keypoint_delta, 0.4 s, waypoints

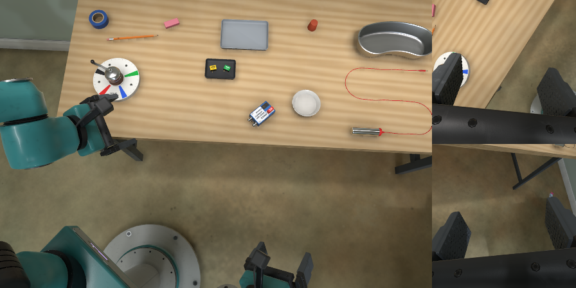R 139 697 -71, 54 54 65, 79 -59 -16, 94. L -220 661 217, 53 72 45, 36 29 -89, 94. Camera 946, 0 97 24, 100 0 0

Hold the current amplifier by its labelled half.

R507502518517480495462530512 L516506505490492525511511472
